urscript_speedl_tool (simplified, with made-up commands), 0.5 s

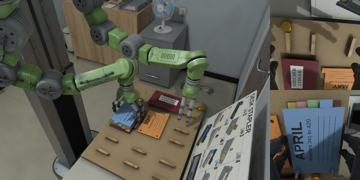R -52 703 669, 0 100 -1, -88 0 47, 114, tips 18 -65 147, 18 65 147, -18 65 147, -18 -65 146. L 234 675 666, 1 100 0, -42 0 -91, 126, tips 18 86 139, 18 -86 139, -18 -86 139, -18 86 139. Base. Camera 1619, -2 64 76, 100 3 0

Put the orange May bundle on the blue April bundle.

right: speedl(in_tool([0.075, -0.048, -0.071, 0.28, 0.05, 0.00]), a=5)
right: rq_move(25)
right: set_thumb([0.000, 0.000, 0.000])
right: set_index([0.000, 0.000, 0.000])
right: set_middle([0.000, 0.000, 0.000])
right: set_ring([0.000, 0.000, 0.000])
left: speedl(in_tool([-0.036, 0.030, 0.005, 0.00, 0.00, 0.00]), a=5)
left: rq_move(0)
left: set_thumb([0.000, 0.000, 0.000])
left: set_index([0.000, 0.000, 0.000])
left: set_middle([0.000, 0.000, 0.000])
left: set_ring([0.000, 0.000, 0.000])
set_base([0.000, 0.000, 0.000])
